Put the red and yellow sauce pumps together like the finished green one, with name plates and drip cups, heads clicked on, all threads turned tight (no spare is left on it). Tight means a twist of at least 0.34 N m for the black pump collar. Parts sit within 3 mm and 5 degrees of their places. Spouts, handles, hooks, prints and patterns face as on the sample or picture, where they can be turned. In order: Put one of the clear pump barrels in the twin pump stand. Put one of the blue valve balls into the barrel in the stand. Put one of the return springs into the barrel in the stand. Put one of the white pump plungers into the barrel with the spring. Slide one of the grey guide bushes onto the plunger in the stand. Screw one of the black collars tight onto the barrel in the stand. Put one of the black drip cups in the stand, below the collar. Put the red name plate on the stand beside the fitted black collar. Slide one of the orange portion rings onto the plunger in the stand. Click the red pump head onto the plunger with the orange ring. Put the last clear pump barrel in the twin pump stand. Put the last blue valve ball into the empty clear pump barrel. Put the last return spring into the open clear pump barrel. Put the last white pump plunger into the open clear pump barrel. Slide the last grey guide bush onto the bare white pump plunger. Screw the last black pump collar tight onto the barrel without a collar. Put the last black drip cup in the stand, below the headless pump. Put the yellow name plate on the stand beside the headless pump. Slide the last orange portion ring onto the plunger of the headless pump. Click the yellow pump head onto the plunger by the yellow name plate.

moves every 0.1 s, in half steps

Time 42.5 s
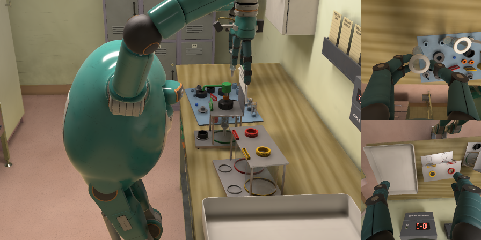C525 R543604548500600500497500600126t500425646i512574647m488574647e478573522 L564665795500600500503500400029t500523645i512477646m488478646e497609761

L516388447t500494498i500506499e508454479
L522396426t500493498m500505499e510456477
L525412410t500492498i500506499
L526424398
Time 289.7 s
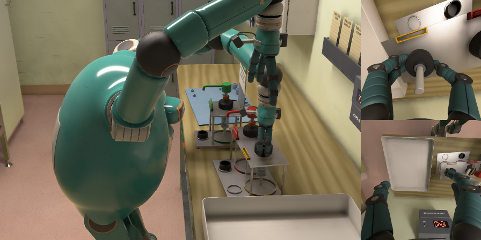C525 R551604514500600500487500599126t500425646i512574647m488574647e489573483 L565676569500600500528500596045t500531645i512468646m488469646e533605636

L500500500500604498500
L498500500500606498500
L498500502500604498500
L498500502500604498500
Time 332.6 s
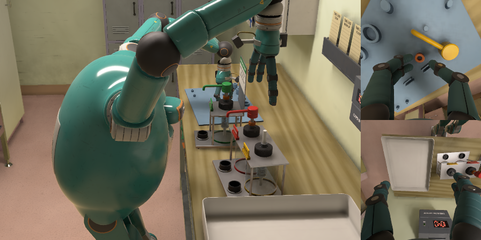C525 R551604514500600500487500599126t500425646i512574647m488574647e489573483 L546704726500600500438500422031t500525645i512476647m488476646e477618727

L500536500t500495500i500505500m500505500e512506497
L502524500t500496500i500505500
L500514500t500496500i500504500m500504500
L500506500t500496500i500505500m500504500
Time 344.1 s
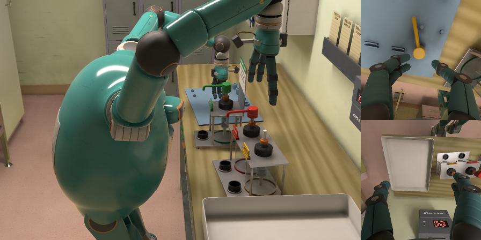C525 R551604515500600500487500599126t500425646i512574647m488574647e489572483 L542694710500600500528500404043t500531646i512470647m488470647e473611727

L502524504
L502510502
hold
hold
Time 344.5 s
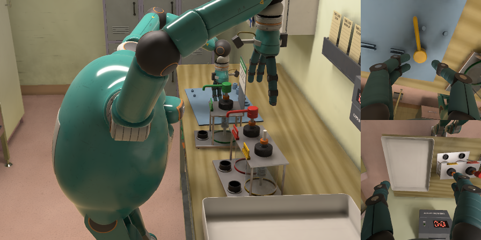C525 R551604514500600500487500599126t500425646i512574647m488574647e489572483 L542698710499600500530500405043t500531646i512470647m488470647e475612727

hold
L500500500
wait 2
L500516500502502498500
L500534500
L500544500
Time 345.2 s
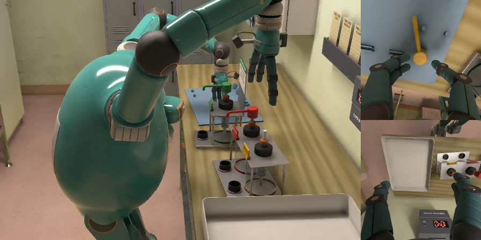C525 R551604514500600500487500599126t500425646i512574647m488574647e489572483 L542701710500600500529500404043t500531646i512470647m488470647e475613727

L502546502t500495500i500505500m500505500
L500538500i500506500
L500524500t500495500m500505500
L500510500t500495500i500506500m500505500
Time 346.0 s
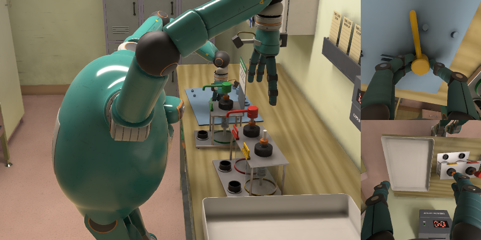C525 R551604514500600500487500599126t500425646i512574647m488574647e489572483 L542709711500600500529500404029t500524646i512478647m488478647e478616727

Lt500476490i500518493m500517494
Lt500467483i500525489m500523489
Lt500469484m500523490
L500496500t500469485i500526489m500524490
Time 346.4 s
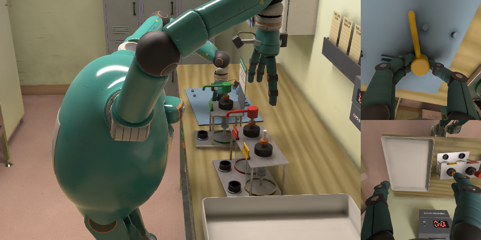C525 R551604514500600500487500599126t500425646i512574647m488574647e489572483 L542709711500600501529500404024t500521645i512479647m488480646e478616727

L500478500
L500456498500498500500
L495430490500486500500
L490410479500472500500
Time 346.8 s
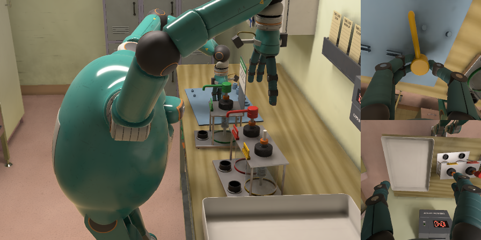C525 R551604515500600500487500599126t500425646i512574647m488574647e489572483 L542700710501600501533500406024t500521645i512480647m488480646e475613727

L483398459498458500500
L475392442498446500500
L472390432500442502500
L472394426498440502500
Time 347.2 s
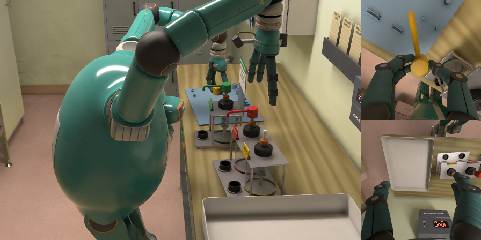C525 R551604514500600500487500599126t500425646i512574647m488574647e489572483 L537677698501600501565500424024t500521645i512480647m488480646e469607727

L473400418498440502500e503472490
L477404414498440502500e519466484
L482410405498440500500
L486416399498440500500
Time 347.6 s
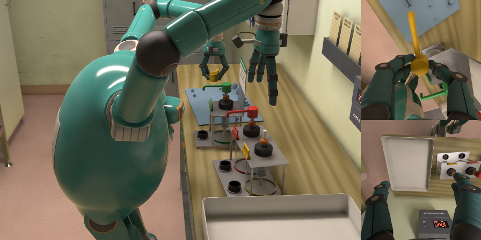C525 R551604515500600500487500599126t500425646i512574647m488574647e489573483 L533658682501600501589500455024t500521645i512480647m488480646e472600724

L491428390498442502500
L499436386498440502500
L508448379498440502500e581448441
L514458374498440500500e582444427
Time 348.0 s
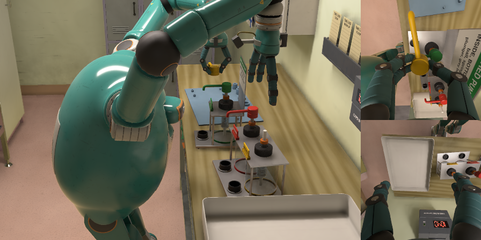C525 R551604515500600500487500599126t500425646i512574647m488574647e489572483 L532642655500600501600500503024t500521645i512480647m488480646e488591714

L518468372498440500500e579446417
L522478374498440502500e575452408
L528480373498440500500e566454398
L534486373498440498500e559460391
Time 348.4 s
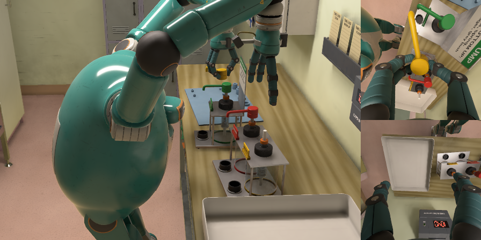C525 R551604515500600500487500599126t500425646i512574647m488574647e489572483 L537636627500600501589499546024t500521645i512480647m488480646e504580693

L538496372498440500500e555470385
L542504374498440500500e548478378
L548514378498440500500
L553524383498442498500
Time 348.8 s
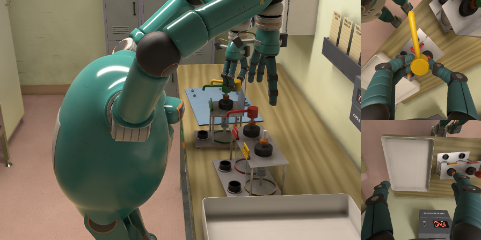C525 R551604514500600500487500599126t500425646i512574647m488574647e489573483 L547636600500600501560499580024t500521645i512480647m488480646e515575667

L555538389498442498500
L560546395498442498500
L557550409498446500500
L550550424498454500500
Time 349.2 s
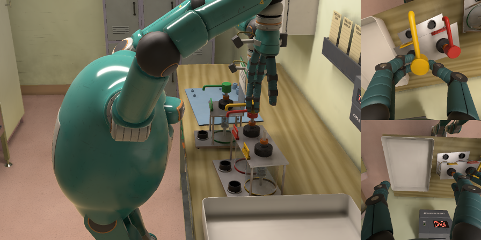C525 R551604514500600500487500599126t500425646i512574647m488574647e489573483 L559645577500600501522499598024t500521645i512480647m488480646e522581641

L536542449500466498500
L524530472500478498500
L513516487498488498500
L506508496
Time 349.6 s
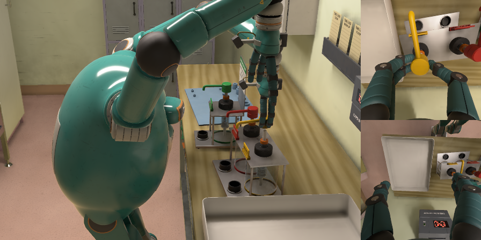C525 R551604514500600500487500599126t500425646i512574647m488574647e489573483 L564652569500600501503499600024t500521645i512480647m488480646e524587631

hold
L500500500500500500500
L500500500
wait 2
L502510502500502504500
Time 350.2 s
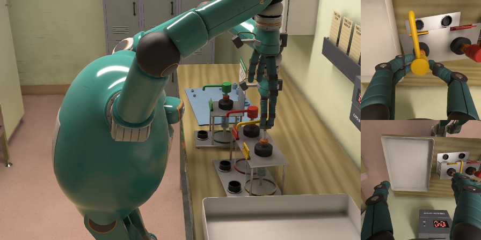C525 R551604514500600500487500599126t500425646i512574647m488574647e489573483 L565653569501600500503500600024t500521645i512480647m488480646e524587631

L504518504499504508500
L504518504
L502514502500502502500
L500512500
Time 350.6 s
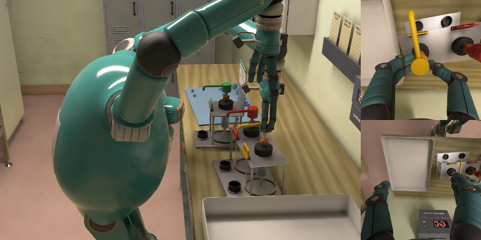C525 R552604515500600500487500599126t500425646i512574647m488574647e489573483 L565656570497600500505500600024t500521645i512480647m488480646e525590631

L498512500
hold
L500506500t500471486m500524490
hold
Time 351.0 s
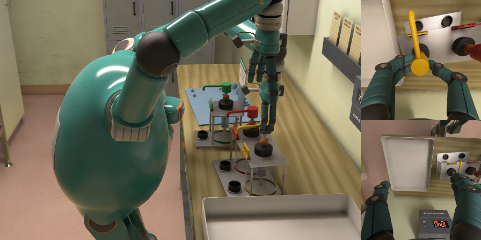C525 R551604514500600500487500599126t500425646i512574647m488574647e489573483 L565657569497600500505500600024t500521645i512480646m488480646e525590631

L500506500
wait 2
L500512500
L500520500
L500524500
L500526500
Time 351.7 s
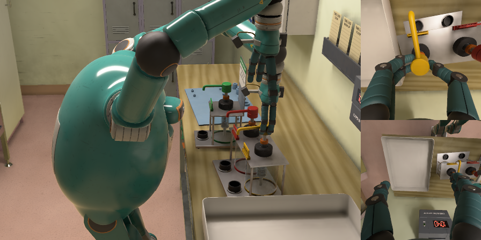C525 R551604515500600500487500599126t500425646i512574647m488574647e489573483 L565658569497600500505501600024t500521645i512480646m488480646e526591631

L500532500
L500536502t500470485i500525490
hold
hold
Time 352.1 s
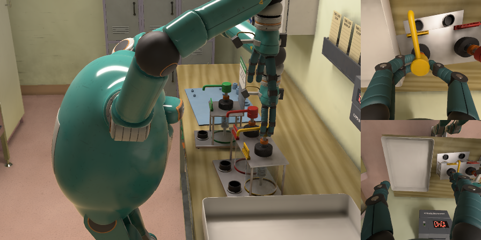C525 R551605515500600500487500599126t500425646i512574647m488574647e489573483 L565660569498600499505501600024t500521644i512480646m488480645e526591631

hold
L500520500
L500514500t500477490i500519493m500518494
L500514500502500502500t500492497i500507498m500506498
Lt500501500i500499500m500499500
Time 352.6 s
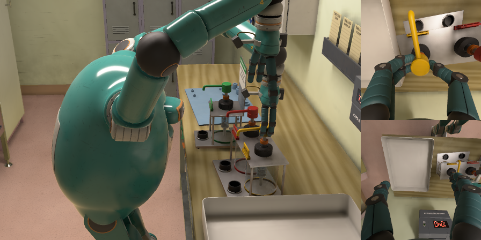C525 R551605515500600500487500599126t500425646i512574647m488574647e489573483 L565660569497600499505501600025t500522644i512480646m488480646e526591631

Lt500502500i500498500m500498500
Lt500502500i500497500m500497500
Lt500503500i500496500m500496500
Lt500506500i500493500m500493500
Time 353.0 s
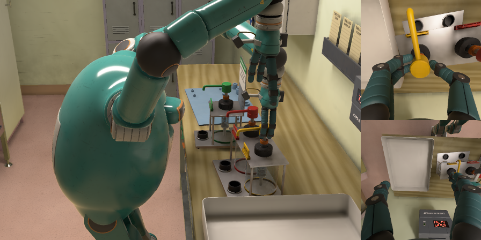C525 R551604514500600500487500599126t500425646i512574647m488574647e489573483 L565661569497600500505500600032t500525644i512475646m488476646e526592631

Lt500505501m500494501
Li500497501
hold
hold
hold
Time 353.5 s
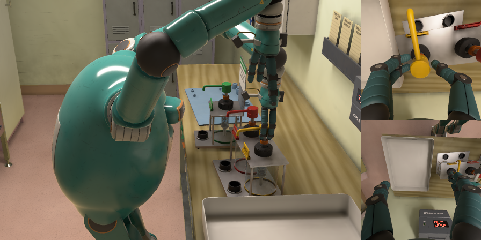C525 R551604514500600500487500599126t500425646i512574647m488574647e489573483 L565661569497600500505500600041t500530645i512471647m488471646e526592631

L500480500
L498458500
L496436502
L491426509t500504500i500496499m500496500
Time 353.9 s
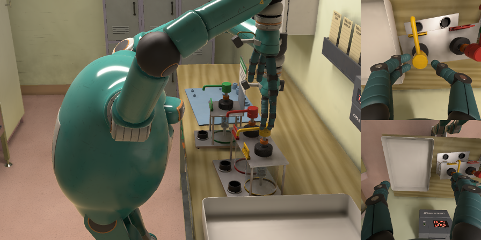C525 R551604514500600500487500599126t500425646i512574647m488574647e489573483 L565651570497600500505500600041t500530645i512471647m488471646e525589631

L472428520t500512500i500487499m500487500
L452442532t500514500i500486500m500486500
L439462543i500489500
L434480546
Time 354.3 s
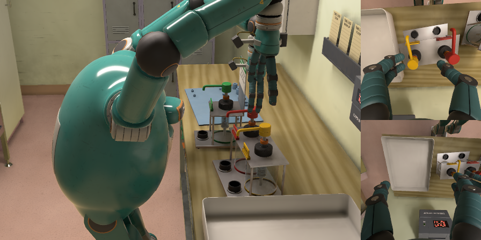C525 R551604514500600500487500599126t500425646i512574647m488574647e489573483 L554640577497600500505500600068t500543645i512458647m488458647e520578640

L443492539
L460498527
L481500514
L494500504
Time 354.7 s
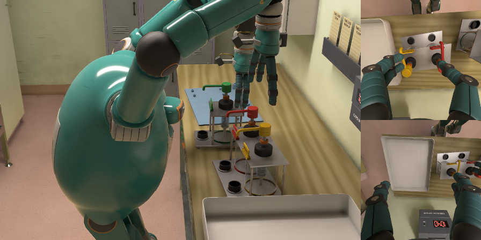C525 R551604514500600500487500599126t500425646i512574647m488574647e489573483 L546639582497600500505500600070t500544645i512457647m488457646e516573649

hold
hold
hold
hold
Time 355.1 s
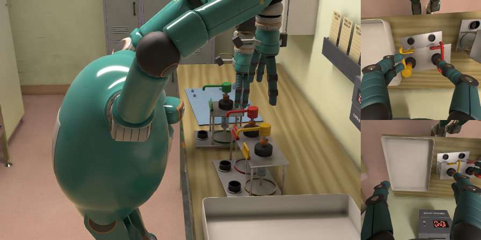C525 R551604514500600500487500599126t500425646i512574647m488574647e489573483 L546639582497600500505500600070t500544645i512457647m488457646e516573649

hold
hold
hold
hold
